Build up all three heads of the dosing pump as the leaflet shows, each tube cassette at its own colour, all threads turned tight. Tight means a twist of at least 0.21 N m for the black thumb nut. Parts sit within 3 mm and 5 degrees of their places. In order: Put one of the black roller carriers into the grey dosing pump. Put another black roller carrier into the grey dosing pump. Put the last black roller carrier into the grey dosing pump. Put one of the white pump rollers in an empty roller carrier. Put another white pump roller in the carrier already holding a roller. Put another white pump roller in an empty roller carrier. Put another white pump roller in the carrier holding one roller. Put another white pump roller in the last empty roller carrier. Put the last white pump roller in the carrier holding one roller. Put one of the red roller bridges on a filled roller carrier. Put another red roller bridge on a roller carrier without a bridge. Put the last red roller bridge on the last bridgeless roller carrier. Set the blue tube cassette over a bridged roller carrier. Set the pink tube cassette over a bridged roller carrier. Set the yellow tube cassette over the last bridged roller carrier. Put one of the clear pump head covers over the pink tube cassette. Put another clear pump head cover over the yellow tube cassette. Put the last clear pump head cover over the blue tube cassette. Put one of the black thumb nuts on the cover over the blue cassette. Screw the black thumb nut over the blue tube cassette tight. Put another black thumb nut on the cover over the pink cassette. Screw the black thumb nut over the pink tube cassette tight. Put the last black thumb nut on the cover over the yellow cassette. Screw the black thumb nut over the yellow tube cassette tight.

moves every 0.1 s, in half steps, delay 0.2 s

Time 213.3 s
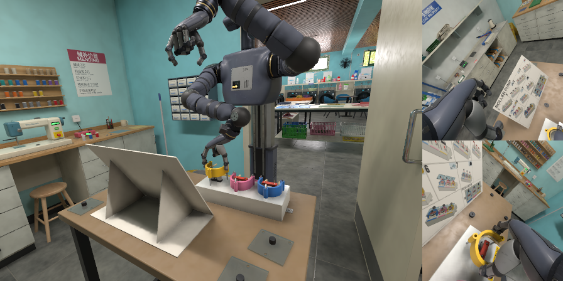C515 R498575432499600499414499551076t515501625i523592626m506593625r490543556l478542551e474510481 L483481404500600500588500548041t515492617i515415619m506457574r490460566l479461559e565482399

R498498501
R499500498
R500500496
R501500497t501516500i499491500
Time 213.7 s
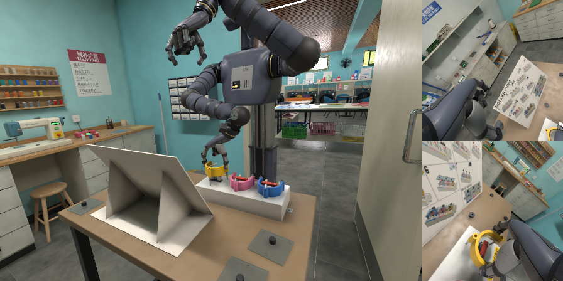C515 R498574432499600499414500551076t515501625i523592626m506593625r490543556l478542551e474510481 L483480404500600500588500548041t515492617i515415619m506457574r490460566l479461559e565482399

R502498499
R504498500
hold
R504500503
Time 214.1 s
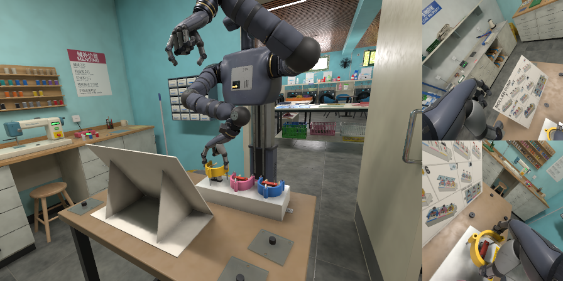C515 R498574432499600499414499551076t515501625i523592626m506593625r490543556l478542551e474509481 L483480404500600500588500548041t515492617i515415619m506457574r490460566l479461559e565482399

R502500504
hold
R498500501
R498502501
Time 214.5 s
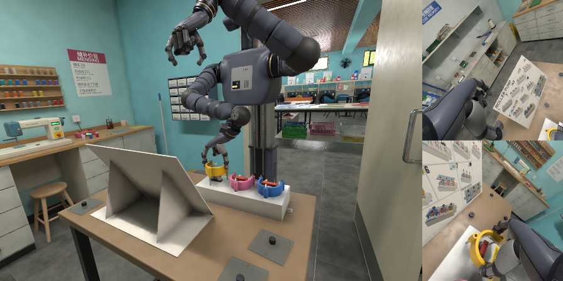C515 R498574433499600499414500551076t515501624i523592625m506593625r490543556l478542551e474510481 L483480404500600500588500548041t515492617i515415619m506457574r490460566l479461559e565482399

R499504498
hold
hold
hold
R502508499
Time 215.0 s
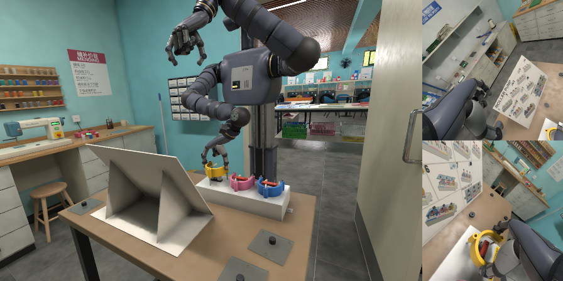C515 R498575432499600499414500551076t515501624i523592625m506593625r490543556l478542551e474510481 L483480404500600500588500548041t515492617i515415619m506457574r490460566l479461559e565482399

R502516499
R502518499
R502514499
R500510500e503516505
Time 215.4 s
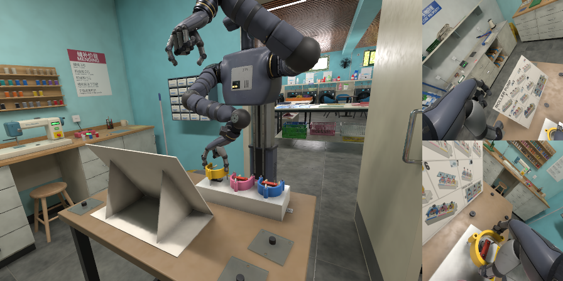C515 R498578432499600499414499551076t515501624i523592625m506593625r490543556l478542551e475511481 L483480404500600500588500548041t515492617i515415619m506457574r490460566l479461559e565482399

R500506500e502518508
Re503514505
R502502499
R500502500
